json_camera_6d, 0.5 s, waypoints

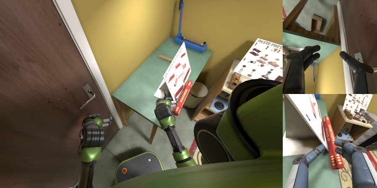R 221 41 838, 70 -18 69, 71 28 -64, 24, tips 0 -21 145, 12 19 147, -12 20 147. L -222 137 706, 16 -8 98, -95 -27 14, 50, tips 0 34 145, 12 -33 147, -12 -33 147. Base. Head -20 57. Camera 1660, 0 -54 -84
{"right": {"position": [0.221, 0.041, 0.838], "rotation": [0.078, -0.941, -0.329, 0.712, 0.283, -0.642], "gripper": 0.024, "thumb": [0.000, -0.021, 0.145], "index": [0.012, 0.019, 0.147], "middle": [-0.012, 0.020, 0.147]}, "left": {"position": [-0.222, 0.137, 0.706], "rotation": [-0.252, 0.960, 0.122, -0.954, -0.267, 0.137], "gripper": 0.050, "thumb": [0.000, 0.034, 0.145], "index": [0.012, -0.033, 0.147], "middle": [-0.012, -0.033, 0.147]}, "base": [0.000, 0.000, 0.000], "head": [-0.351, 0.999]}

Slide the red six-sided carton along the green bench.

{"right": {"position": [0.194, 0.027, 0.845], "rotation": [-0.298, -0.830, -0.472, 0.730, 0.120, -0.673], "gripper": 0.024, "thumb": [0.000, -0.021, 0.146], "index": [0.012, 0.020, 0.147], "middle": [-0.012, 0.020, 0.147]}, "left": {"position": [-0.222, 0.137, 0.706], "rotation": [-0.252, 0.960, 0.121, -0.954, -0.267, 0.137], "gripper": 0.051, "thumb": [0.000, 0.034, 0.145], "index": [0.012, -0.033, 0.147], "middle": [-0.012, -0.033, 0.147]}, "base": [0.000, 0.000, 0.000], "head": [-0.352, 0.999]}
